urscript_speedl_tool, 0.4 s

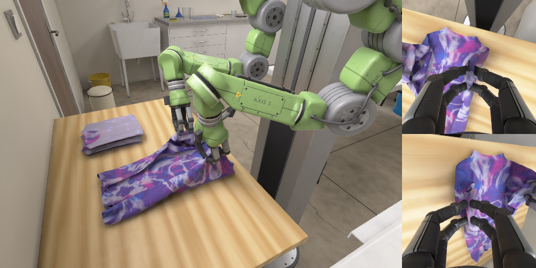R -55 443 661, 17 89 -42, 34 -45 -82, 0, tips 19 -8 144, 18 8 144, -18 8 144, -18 -8 143. L 37 423 508, 8 97 24, 66 13 -74, 0, tips 18 10 144, 18 -7 143, -18 -8 144, -18 8 144. Base. Camera 518, 1 57 82, 100 -1 0

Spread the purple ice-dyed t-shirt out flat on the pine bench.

speedl(in_tool([0.000, 0.000, 0.000, 0.00, 0.00, 0.00]), a=5) # right
rq_move(255) # right
set_thumb([0.000, 0.000, 0.000]) # right
set_index([0.000, 0.000, 0.000]) # right
set_middle([0.000, 0.000, 0.000]) # right
set_ring([0.000, 0.000, 0.000]) # right
speedl(in_tool([0.012, -0.029, 0.007, 0.19, -0.05, -0.11]), a=5) # left
rq_move(255) # left
set_thumb([0.000, 0.000, 0.000]) # left
set_index([0.000, 0.000, 0.000]) # left
set_middle([0.000, 0.000, 0.000]) # left
set_ring([0.000, 0.000, 0.000]) # left
set_base([0.000, 0.000, 0.000])
